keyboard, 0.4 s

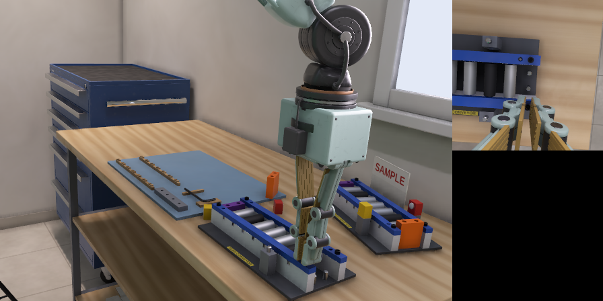R 155 348 663, 0 100 0, 49 0 -87, 8. Base. Camera 429, 2 27 96, 100 -6 0

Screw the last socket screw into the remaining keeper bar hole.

> e10 z15
